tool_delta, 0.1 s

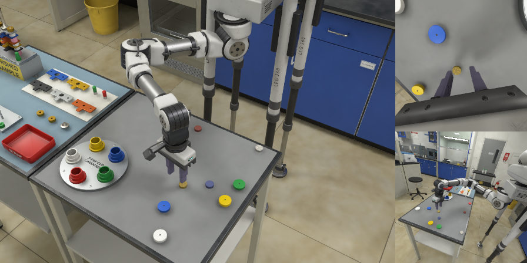R -62 921 792, -1 100 -1, -74 0 68, 40. Base. Camera 972, 0 69 73, 100 0 0

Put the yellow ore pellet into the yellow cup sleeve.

R490486507500500500500 B500500500
